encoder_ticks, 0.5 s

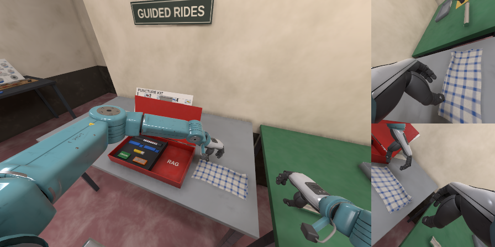R joints 61 71 -78 139 -163 60 -108, 437 -221 159, 25 6 -97, 94 21 26, 41, tips 15 19 125, 21 75 126, 4 75 125. L joints 87 24 -103 85 66 -38 25, 548 29 94, 1 0 -100, -68 73 -1, 45, tips 15 -17 125, 21 -77 126, 4 -77 125. Torso joints 328. Base. Head 19 37. Camera 143 29 597, 75 26 -61, 33 -94 0
2742,2852,1157,3630,195,2731,821,41,15,19,125,21,75,126,4,75,125,3035,2325,881,3018,2803,1619,2335,45,15,-17,125,21,-77,126,4,-77,125,328,0,0,2048,2269,2474

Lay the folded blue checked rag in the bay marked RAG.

2425,2865,1473,3662,183,2695,719,41,15,18,124,21,75,126,4,76,125,3014,2284,910,2924,3085,1625,1886,45,15,-17,125,21,-77,126,4,-77,125,329,0,0,2048,2270,2474
